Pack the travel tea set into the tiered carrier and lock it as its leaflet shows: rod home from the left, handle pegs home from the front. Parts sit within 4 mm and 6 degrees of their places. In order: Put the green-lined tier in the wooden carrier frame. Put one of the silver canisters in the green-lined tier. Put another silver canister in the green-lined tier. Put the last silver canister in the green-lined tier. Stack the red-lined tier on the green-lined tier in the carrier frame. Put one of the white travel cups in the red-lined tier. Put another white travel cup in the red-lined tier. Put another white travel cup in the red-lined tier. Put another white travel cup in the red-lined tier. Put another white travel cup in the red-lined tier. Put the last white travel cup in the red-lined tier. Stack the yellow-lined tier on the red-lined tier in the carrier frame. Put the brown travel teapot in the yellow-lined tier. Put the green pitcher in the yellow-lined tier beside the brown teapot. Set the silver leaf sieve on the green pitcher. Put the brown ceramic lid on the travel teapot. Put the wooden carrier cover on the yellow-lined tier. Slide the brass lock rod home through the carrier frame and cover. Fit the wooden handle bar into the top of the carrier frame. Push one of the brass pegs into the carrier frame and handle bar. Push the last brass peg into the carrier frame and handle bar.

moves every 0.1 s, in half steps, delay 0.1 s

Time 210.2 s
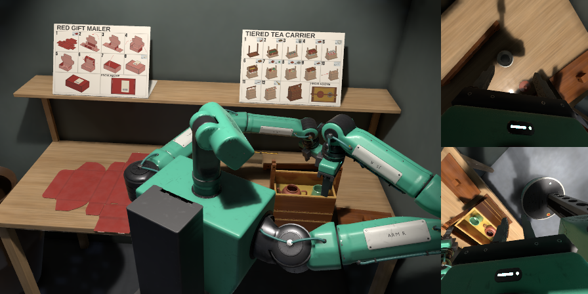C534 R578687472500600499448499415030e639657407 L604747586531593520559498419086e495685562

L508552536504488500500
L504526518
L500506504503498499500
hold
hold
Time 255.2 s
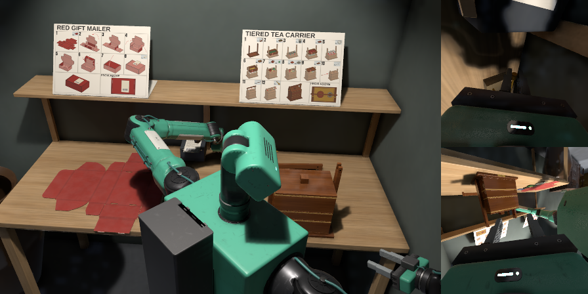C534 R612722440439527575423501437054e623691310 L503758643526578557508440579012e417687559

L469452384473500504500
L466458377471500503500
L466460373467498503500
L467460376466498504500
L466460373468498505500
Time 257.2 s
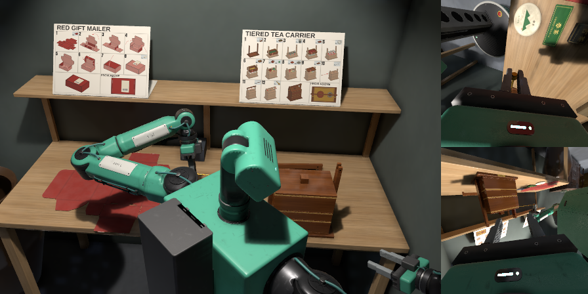C534 R613722439439527575423501437054e624690310 L473721536514595473507526596012e382696521

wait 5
L498500499
hold
hold
hold
L505500496500498496500
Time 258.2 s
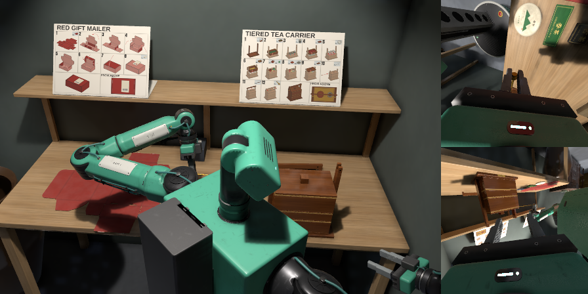C534 R613722439439527575423501437054e624690310 L473721536514595473507527596012e382696521

L510502494499496493500
L513502493499496493500
L513500493499496493500
L507500495
hold
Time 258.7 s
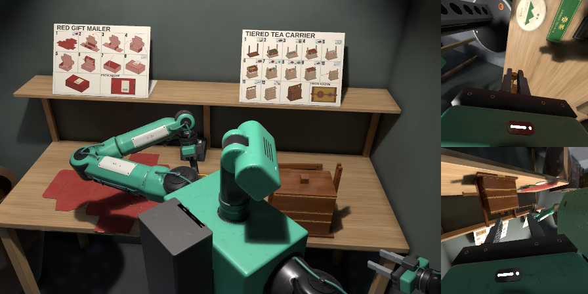C534 R613722439439527575423501437054e624690310 L476722535519594473506527596012e381696520

hold
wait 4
L504498497
L506496497
L509496496
L508498498
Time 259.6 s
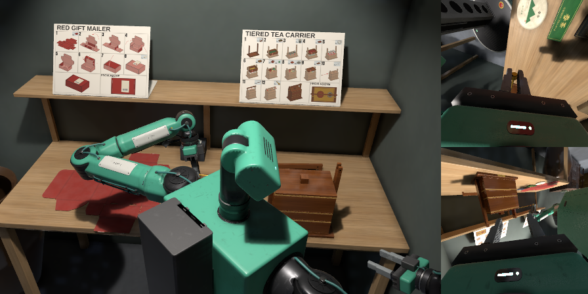C534 R613722439439527575423501437054e624690310 L478721535519594472506527596012e382696521

hold
L501498498501500498500
hold
hold
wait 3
L522500496
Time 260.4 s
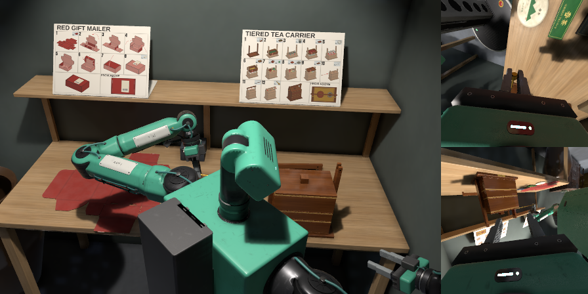C534 R613722439439527575423501437054e624690310 L478721535520594473506527596012e382696522

L548500496
L561500496
L565500497e550486568
L566500495
L564500496
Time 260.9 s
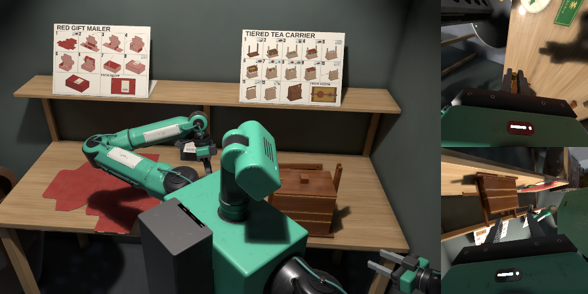C534 R613722439439527575423501437054e624690310 L494722534520594473506527596012e393691538

L555502495500502500500
L543500496
L524500497
hold
hold
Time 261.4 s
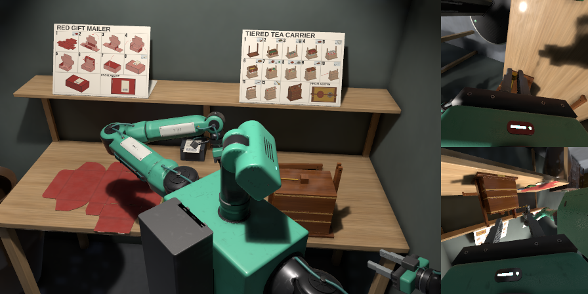C534 R613723439439527575423501437054e624690310 L504722533520594472507527596012e401688547

L496498498
hold
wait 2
L501498498
L504500497
L508500498
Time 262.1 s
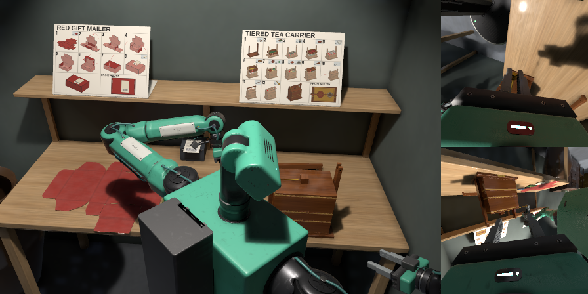C534 R612722439439527575423501437054e624690310 L504722533520594472507527596012e402688548

L508500498
hold
hold
hold
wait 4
L520498497
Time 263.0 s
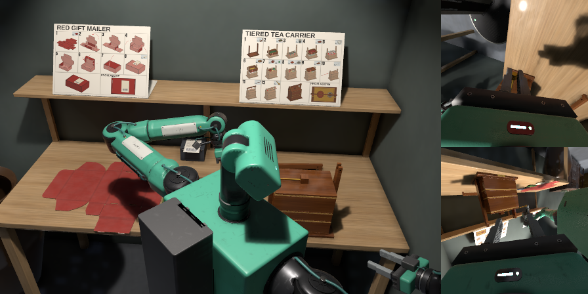C534 R612722439439527575423501437054e624690310 L506723533520594472507527596012e403687548

L544498494
L559498495
L562498495502500501500
L560498494
L560498494
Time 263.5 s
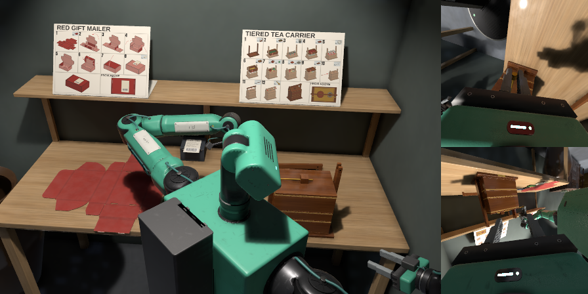C534 R613723439439527575423501437054e624690310 L520722532519594473507526596012e418683560

L560498494
L558498493499500502500
L548498494
L539498496
L520500497
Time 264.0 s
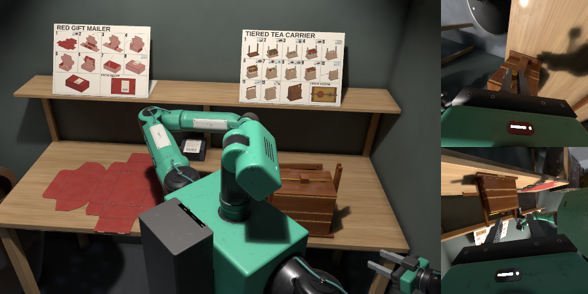C534 R613723439439527575423501437054e624690310 L535722531518594472507527596012e434681567

L505500498
hold
hold
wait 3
L497500501502500501500
hold
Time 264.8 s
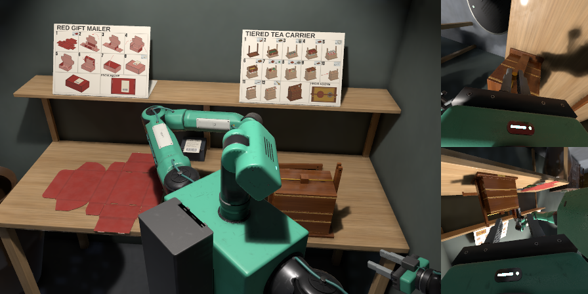C534 R613722439439527575423501437054e623690310 L536722531518594472507527596012e436680568

L497498501501500503500
hold
hold
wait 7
L498500499500502500500
hold
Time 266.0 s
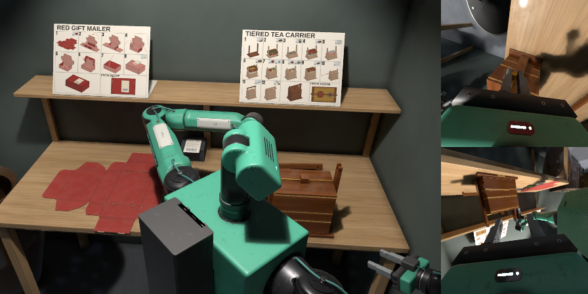C534 R613722439439527575423501437054e623690310 L535722531517595473507527596012e436680568

hold
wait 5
L503500499
L505500498
L508500498
L508500498
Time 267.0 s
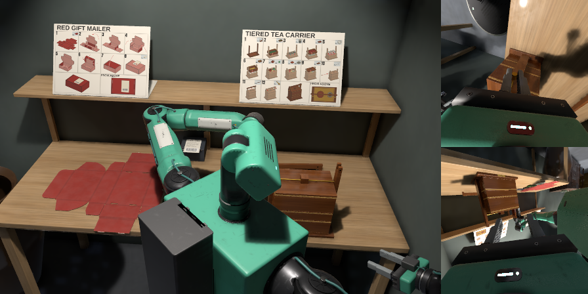C534 R613722439439527575423501437054e623690310 L537722531517595472507527596012e438680568

hold
hold
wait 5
L507500499
L517498498
L522498498
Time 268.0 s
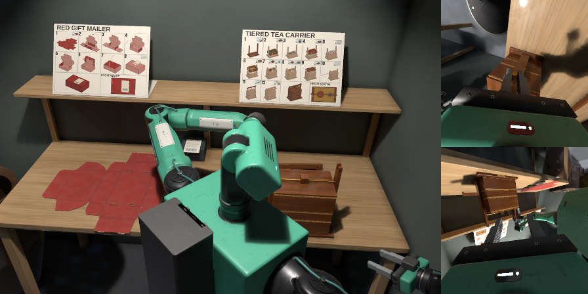C534 R612722439439527575423501437054e623690310 L539722531517595472507527596012e441680569

L520498497
L513498498
L508498498
hold
hold
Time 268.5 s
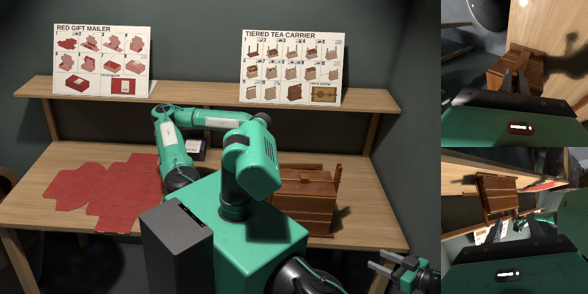C534 R613722439439527575423501437054e623690310 L543722530516595473507527596012e444679570

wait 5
L501498498501500498518
hold
hold
hold
L486492501
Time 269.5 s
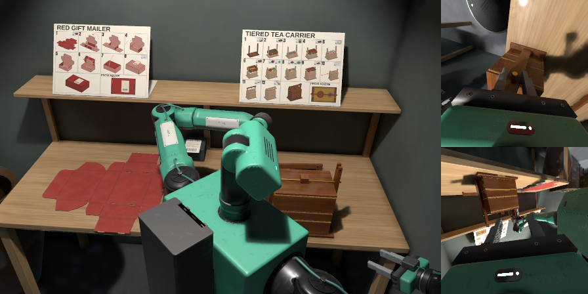C534 R613722439439527575423501437054e623690310 L543721530517595473507526596030e445679570

L463478505
L458480527503498499503
L475502564509498500500
L503528592513498500500e490504497
L527548603518496501500e513504505
